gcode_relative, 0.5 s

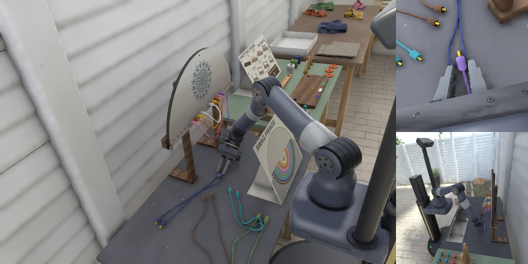R 552 -100 26, 12 74 -67, 98 -18 -2, 23. Base. Camera 28 868 1040, 45 -69 -57, -87 -48 -10

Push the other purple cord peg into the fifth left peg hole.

G91 G1 X1.2 Y8.1 Z-7.3
